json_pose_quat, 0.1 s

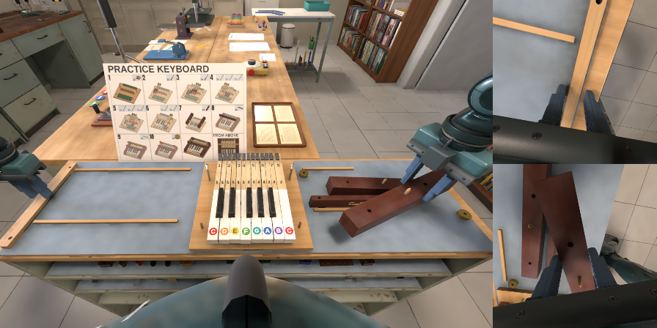R 386 -356 148, 0 -1 -100, -92 -39 1, 40. L 450 549 43, -1 0 -100, 0 100 0, 27. Base. Head 0 45. Camera 111 0 486, 71 0 -70, 0 -100 0
{"right": {"position": [0.386, -0.356, 0.148], "rotation": [0.005, 0.832, -0.554, 0.001], "gripper": 0.040}, "left": {"position": [0.450, 0.549, 0.043], "rotation": [0.004, 0.000, -1.000, 0.000], "gripper": 0.027}, "base": [0.000, 0.000, 0.000], "head": [0.001, 0.780]}

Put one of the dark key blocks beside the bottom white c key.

{"right": {"position": [0.398, -0.297, 0.149], "rotation": [0.001, 0.878, -0.478, 0.000], "gripper": 0.001}, "left": {"position": [0.450, 0.549, 0.042]}}
